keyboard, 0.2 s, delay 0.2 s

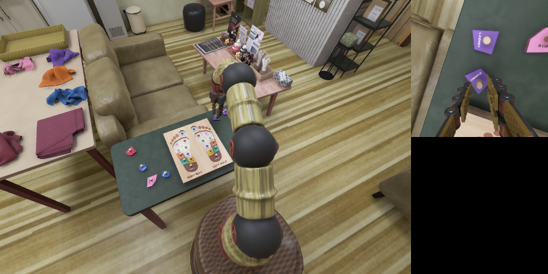R 73 911 800, 0 100 -1, 76 0 -65, 28. Base. Camera 967, 0 83 56, 100 0 0

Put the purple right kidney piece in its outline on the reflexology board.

> f5 x7
